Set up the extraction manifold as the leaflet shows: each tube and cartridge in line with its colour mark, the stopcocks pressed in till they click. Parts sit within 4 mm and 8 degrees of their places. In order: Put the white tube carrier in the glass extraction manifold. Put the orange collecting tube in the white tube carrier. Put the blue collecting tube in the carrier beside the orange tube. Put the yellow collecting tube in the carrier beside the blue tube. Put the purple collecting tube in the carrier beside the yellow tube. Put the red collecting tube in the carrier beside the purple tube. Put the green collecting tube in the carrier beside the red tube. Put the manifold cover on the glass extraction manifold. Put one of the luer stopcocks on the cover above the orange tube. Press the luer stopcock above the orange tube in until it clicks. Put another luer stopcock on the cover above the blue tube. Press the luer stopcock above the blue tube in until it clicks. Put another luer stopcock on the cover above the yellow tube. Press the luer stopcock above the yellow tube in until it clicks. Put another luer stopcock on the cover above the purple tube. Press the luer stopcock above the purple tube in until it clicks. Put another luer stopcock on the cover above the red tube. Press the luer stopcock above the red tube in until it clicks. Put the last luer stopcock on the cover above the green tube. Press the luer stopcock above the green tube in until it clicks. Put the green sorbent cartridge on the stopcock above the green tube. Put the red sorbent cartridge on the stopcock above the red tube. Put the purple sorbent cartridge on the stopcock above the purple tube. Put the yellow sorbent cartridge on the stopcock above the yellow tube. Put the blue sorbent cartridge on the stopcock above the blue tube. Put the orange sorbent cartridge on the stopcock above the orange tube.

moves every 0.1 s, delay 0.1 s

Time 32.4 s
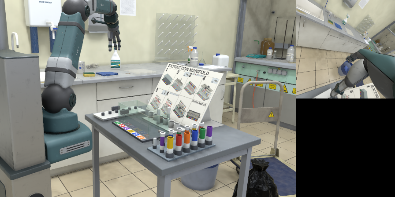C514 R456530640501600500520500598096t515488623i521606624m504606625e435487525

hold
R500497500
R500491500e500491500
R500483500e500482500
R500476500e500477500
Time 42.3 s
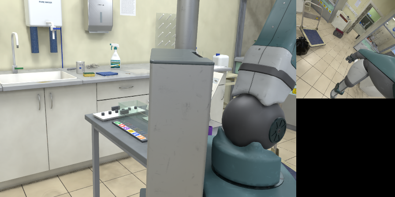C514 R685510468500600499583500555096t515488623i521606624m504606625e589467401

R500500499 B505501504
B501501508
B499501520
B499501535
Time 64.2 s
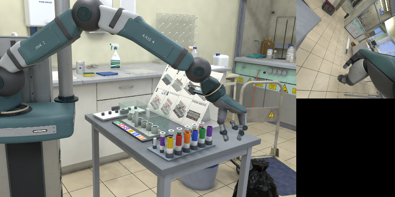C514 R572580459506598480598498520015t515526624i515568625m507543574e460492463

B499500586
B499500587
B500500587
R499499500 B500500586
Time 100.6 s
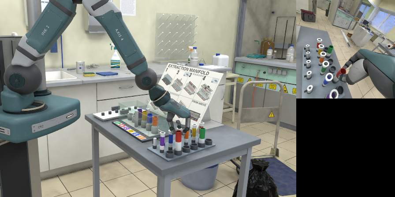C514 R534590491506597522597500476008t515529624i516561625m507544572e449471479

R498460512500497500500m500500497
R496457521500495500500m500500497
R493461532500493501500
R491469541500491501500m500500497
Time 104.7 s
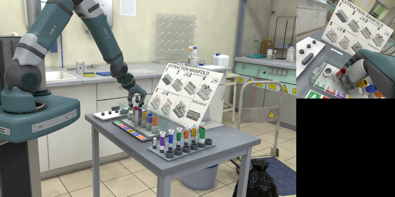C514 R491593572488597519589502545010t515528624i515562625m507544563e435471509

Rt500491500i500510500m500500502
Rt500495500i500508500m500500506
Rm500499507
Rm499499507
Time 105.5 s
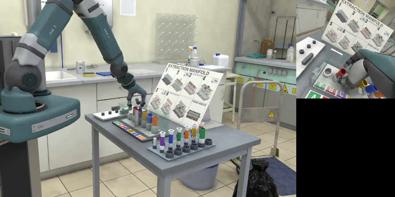C514 R491593572488597519589502545021t515522624i516572625m506543573e435471509

R502475498500501500500
R507475496500502500500
R521481490500505500500
R536488483500508500500
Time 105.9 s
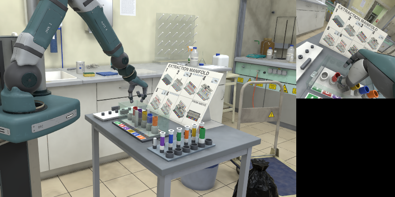C514 R493583571489597520590502543021t515522624i516572625m506543574e431468505

R546494477501511500500
R548499473501511500500
R547501469501511500500
R546502467500511499500
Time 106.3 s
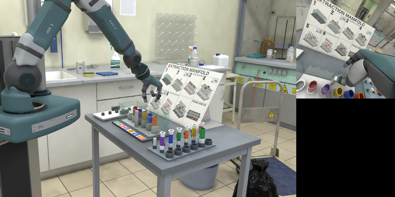C514 R511581562491597522596502529021t515522624i516572625m506543574e436469502

R545503464501511499500
R544503463501511499500
R542503461500511500500
R540503459500510500500
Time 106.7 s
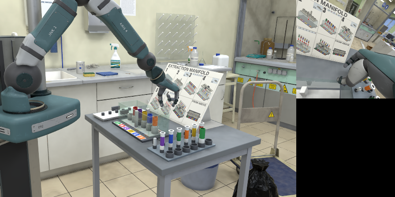C514 R530582548495597524599501514021t515522624i516572625m506543574e444472499

R538503457500510499500
R537503456501510499500
R535504455501510499500
R533506454500510499500
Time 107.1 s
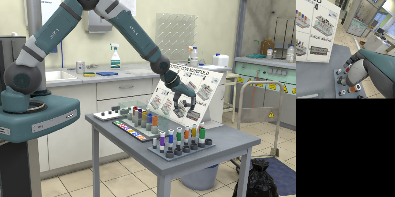C514 R545583531499597525600501499021t515522624i516572625m506543574e452476494

R530507455500510499500
R527509457500509499500
R519511466500507499500
R512512477500504499500
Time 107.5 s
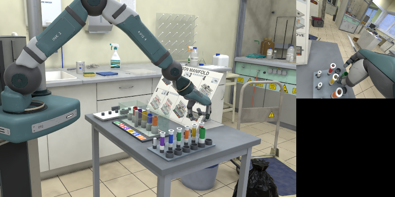C514 R557587513503597526599500486021t515522624i516572625m506543574e459480489

R505508488500502500500
hold
R500500499
hold
R500501500t500505500i500495500
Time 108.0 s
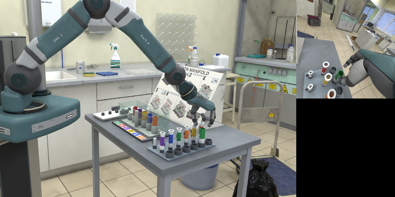C514 R559589509504597526599500483021t515522624i516572625m506543574e462482487

R500506500
R500511500
R500513500t500504500i500495500
R500512500t500503500i500495500
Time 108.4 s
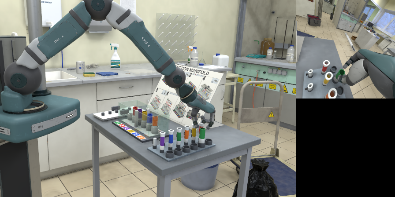C514 R559592509504597525599500483015t515526624i516568625m506543574e463484487

R500508500t500503500
Rt500504500i500495500
Ri500495500
R500498500t500499500i500499500
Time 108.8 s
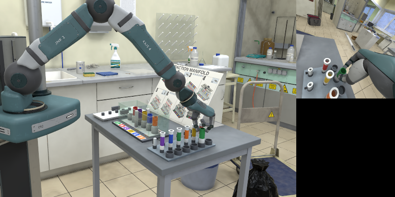C514 R560595509504597525599500483009t515529624i516563626m506543574e464485487

R500491500t500503499i500495498
R500481500t501508498i501492497m500500497
R499472501t501511497i501491497
R497467503500499500500m500500497
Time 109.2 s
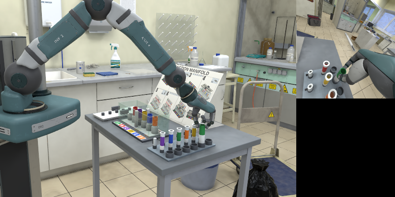C514 R560590509504597526599500483008t515529624i516561625m506543573e463484487

R494461511500498500500t500511497i501491497m500500497
R490457520500496500500m500500497
R484461529500494500500m500500497
R479470536500493500500m500500497
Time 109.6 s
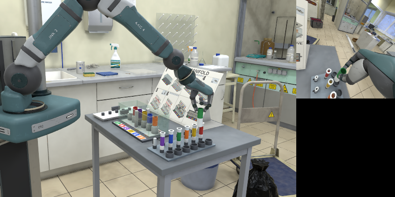C514 R556574515504597526599500487008t515530624i515561625m506543569e454476487

R475480542500491500500
R472488545500491500500t501510497m500500497
R469494545500491500500
R467498544500490501500m500500497
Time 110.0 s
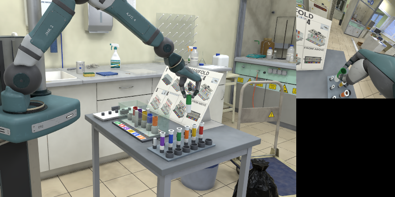C514 R546566532501597526600499499008t515530624i515561625m506544566e446471491

R465500544500490501500
R463501542500490500500
R461502540500490500500m500501499
R460501539500490500500
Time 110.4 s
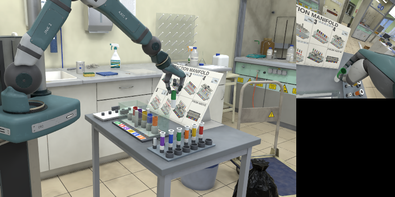C514 R531566549497597525599500514008t515530624i515562625m506544563e440468495

R459502538500490500500
R458502537501490500500
R456502534500490501500
R454502532500490501500
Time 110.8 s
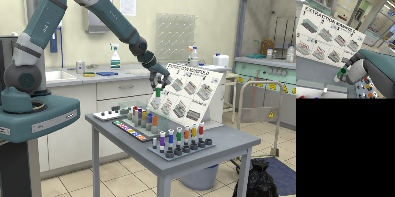C514 R515567564493597525596499528008t515530624i515562625m506544563e433466498

R453503530500490500500
R452505529500489500500
R452508526500489500500
R454513522500490501500
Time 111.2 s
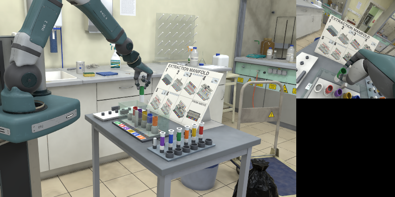C514 R496569576490597523590500543008t515530624i515562625m506544563e427464500

R469522515501494501500
R485531508
R494533503500499500500
R498526501
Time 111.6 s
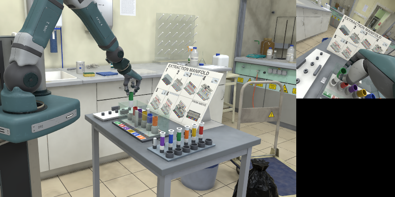C514 R485579581487597523587500549008t515530624i515562625m506544563e426466504

R499514500500500500500
hold
R500501500
hold
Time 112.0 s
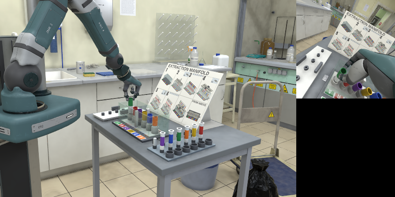C514 R484584581487597522587500549008t515530624i515562625m506544563e429468508

hold
R501503499500501501500
R502507499501502501500
R502513500501502501500
R501517500
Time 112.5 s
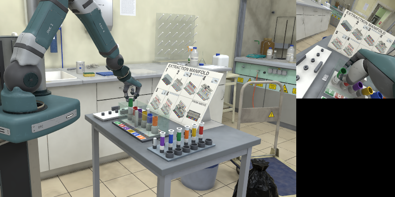C514 R485586581487596523588501548008t515530624i515562625m506544563e430469509

R500518499
R500515499
hold
R500503500
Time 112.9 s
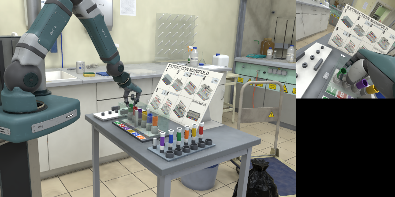C514 R485593581486596523588501547008t515530624i515562625m506544563e434472512

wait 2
Rt501507498i501493498
Rt500502500i500498500
Rt500499500i500501500
Rt500497500i500503500
Rt500495500i500505500
